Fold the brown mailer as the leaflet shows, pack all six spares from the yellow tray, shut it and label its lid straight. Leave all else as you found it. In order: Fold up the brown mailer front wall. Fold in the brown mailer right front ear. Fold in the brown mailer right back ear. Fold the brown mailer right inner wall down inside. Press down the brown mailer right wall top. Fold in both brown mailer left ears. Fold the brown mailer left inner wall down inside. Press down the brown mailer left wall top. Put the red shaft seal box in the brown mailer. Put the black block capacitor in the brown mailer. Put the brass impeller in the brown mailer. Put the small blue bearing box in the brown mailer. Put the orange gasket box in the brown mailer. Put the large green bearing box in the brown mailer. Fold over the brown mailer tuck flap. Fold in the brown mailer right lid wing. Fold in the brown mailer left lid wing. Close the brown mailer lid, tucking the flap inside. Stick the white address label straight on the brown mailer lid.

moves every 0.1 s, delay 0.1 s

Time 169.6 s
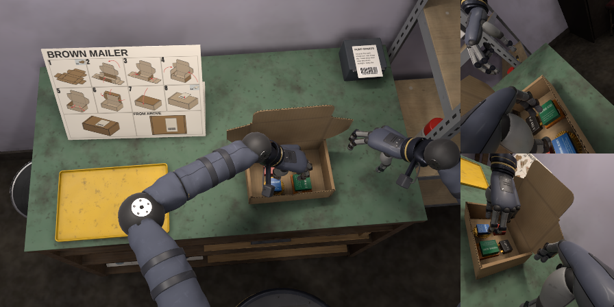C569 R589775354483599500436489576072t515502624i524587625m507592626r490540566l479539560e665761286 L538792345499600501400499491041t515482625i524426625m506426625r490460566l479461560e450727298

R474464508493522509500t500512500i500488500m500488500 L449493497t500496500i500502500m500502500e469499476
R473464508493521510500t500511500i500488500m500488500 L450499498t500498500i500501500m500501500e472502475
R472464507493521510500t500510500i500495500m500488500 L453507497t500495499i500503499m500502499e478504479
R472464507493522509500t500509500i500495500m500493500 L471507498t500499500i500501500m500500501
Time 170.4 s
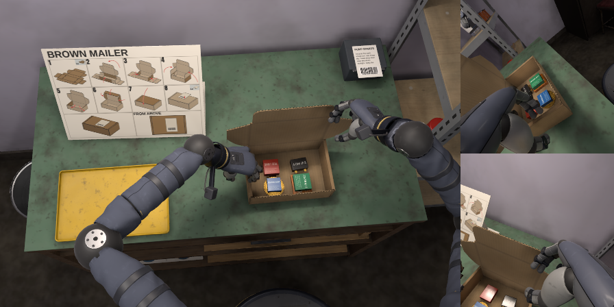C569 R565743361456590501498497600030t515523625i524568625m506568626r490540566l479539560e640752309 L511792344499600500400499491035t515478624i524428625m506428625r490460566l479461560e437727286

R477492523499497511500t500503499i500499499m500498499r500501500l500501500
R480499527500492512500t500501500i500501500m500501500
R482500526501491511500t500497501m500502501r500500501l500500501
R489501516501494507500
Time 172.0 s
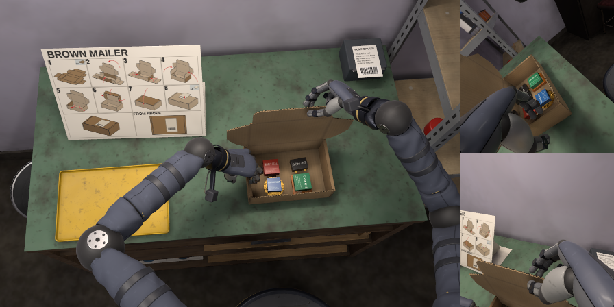C569 R553747374438579496491498600007t516535624i524558625m507556625r490540565l478539560e633759308 L511796344501600501400501491034t515478625i524428625m506430624r490460566l479461560e437730286

Rt499505500i500495500m500495500 Lm500497503
Rt500505500i500495500
Rt500504498i499498499m499497498 Lm501496503
Rt501511495i498495497m499494496r500500498l501500498
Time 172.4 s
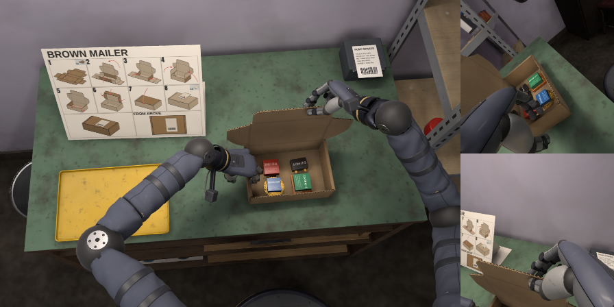C569 R553747374438579496492498600000t515538625i524553626m507553626r490540566l478539560e633759308 L511795344501600501400501491034t515478625i524428626m506430625r490460566l479461560e437730286

Rt502518492i498493496m499491495r500500497 Li500500499
Rt502520492i498492496m499491495r500500497l501500497 Lm500495503
R500502500502500500500r500500497
R501503494513500501500i498493497r500500497l500500498 Lm500494502
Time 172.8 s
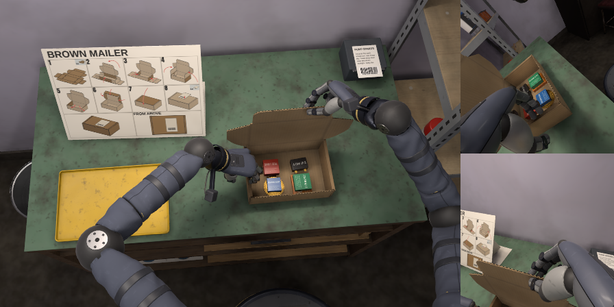C569 R553747374438579496491498600000t515539624i523552625m506552625r490540562l479540557e633760308 L511795344501600501400501491034t515478625i524428625m506430625r490460566l479461560e437730286

R502506488525500503500t502518493r500500497l500500498
R502508486530500503500i499492497l500500498
R501512488531501503500i498490496r500501497l500501498
R500515490532501503500 Lm501494503
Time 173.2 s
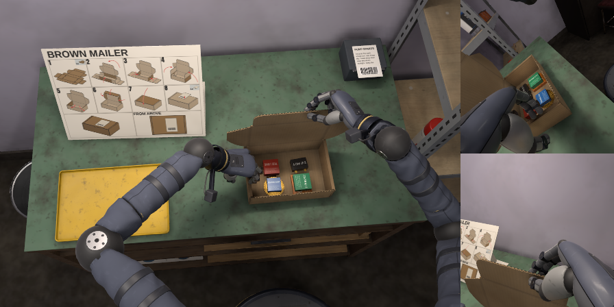C569 R553748370436573525492462592000t517541624i524555625m505552625r490540559l479540554e640772296 L511795344501600501400501491034t515478625i524428625m506429625r490460566l479461560e437730286

R500519491532500503500i498490496r500501498l500501498
R500523493531500503500
R499526495530500503500r500501498l500501498
R499529497530500503500 Lm501495502
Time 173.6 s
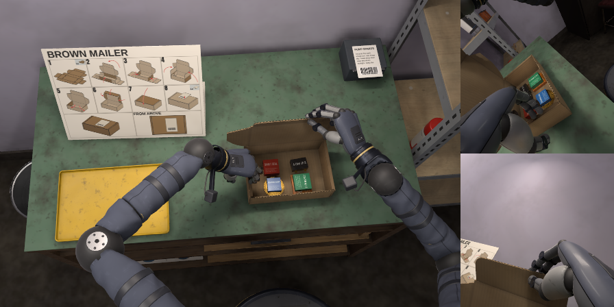C569 R554750366433550556495422563000t518542623i525557626m505552625r490542557l478541552e641787278 L511795343501600502400501490035t515478625i524428625m506428626r490460566l479461560e437730286

R499529498530500503500
R499527497531500503500
R499526498530500503500 Lm501494502
R499531503522500503500
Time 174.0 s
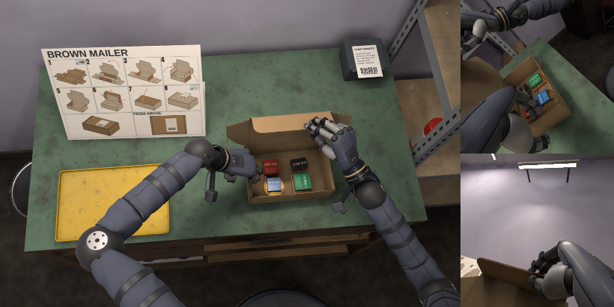C569 R554757364432522570497404527000t517542623i525556626m505554626r490543556l478542551e632797265 L511795344501600501400501490035t515478625i524428625m506429625r490460566l479461560e437730286

R498531506513500502500
R499510499500500500500t502516493i497491497m500487494
R500485490489500499500t503517493i498494498 Lm500494502
R501474488480500498500
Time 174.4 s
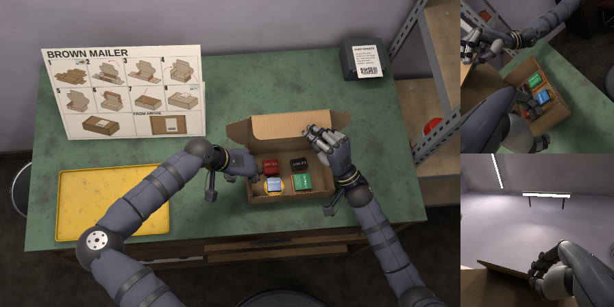C569 R554765364432505573500400507000t515541624i524553625m506555626r490543556l478542551e623801261 L511795344501600501400501491035t515478625i524428625m507428625r490460566l479461560e437730286

R500477492477500498500t502514494i499495498m499491495
R499487497484500499500t500505498i500498499m500498498 L499506500
R499496500t499499500i500500499m500502500
Rt499497500i500501499m500503500
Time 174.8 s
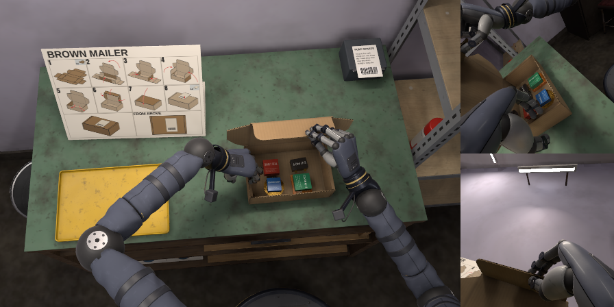C569 R554756360432526569498406534000t516540624i524555625m506554625r490543556l478542551e634797263 L511795344501600501400501491035t515478625i524428625m507428625r490460566l479461560e437730286

Rt499496500i500502500m500504500 Lm500494503
Rt500496500i500503500m500505500
R500500501t500494500i500507500m500507500r500498504l500498504
Rm500505500r500499504l500499503
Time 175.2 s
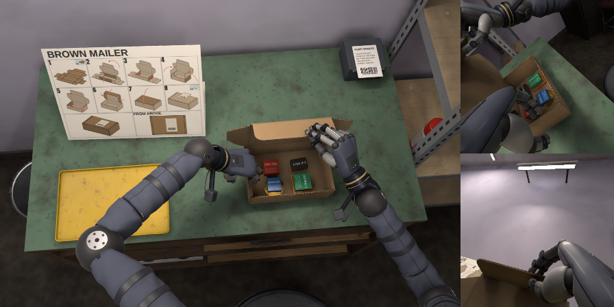C569 R554756360432526569498406534008t515536624i524558625m506559625r490543556l478542551e634797263 L511795344501600501400501491035t515478625i524428625m506428625r490460566l479461560e437730286

Rt500496501r500498507l501498505
Rr500499505l501500503
Rr500499506l500500503
Rl500500502
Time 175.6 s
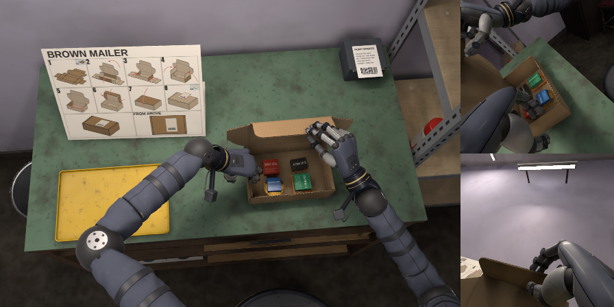C569 R554756360432526569498406534017t515531625i524563625m506563625r490540563l479540557e634797263 L511795344501600501400501491035t515478625i524428625m506428625r490460566l479461560e437730286

Ri499499501r500500504
Rl500500501 Lm499494503
Rr499500502l500500501
hold
Ri500498499r500500499
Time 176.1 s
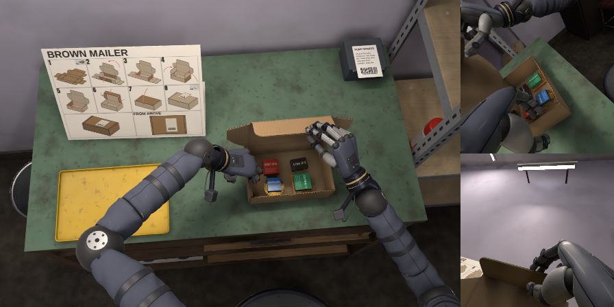C569 R554756360432526569498406533018t515531625i523564626m506563625r490540568l478540559e634797263 L511795343501600501400501491035t515478625i524428625m506428625r490460566l479461560e437730286

R499502502
R499503503i500498499 Lm500493503
Rr500500499
hold
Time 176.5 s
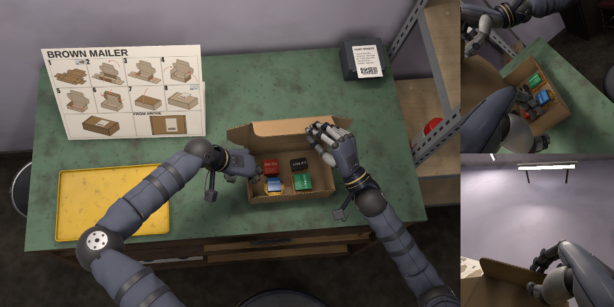C569 R554756360432526569498406533017t515531625i523563625m506563625r490540567l478540559e634797263 L511795343501600501400501491035t515478625i524428625m506428625r490460566l479461560e437730286

Rr500500499
Lm501493503
R500498498498500500500t500495500i500504500m500504500 L499504500
R502488483491500499500t500491500i500509500m500509500 L499493500
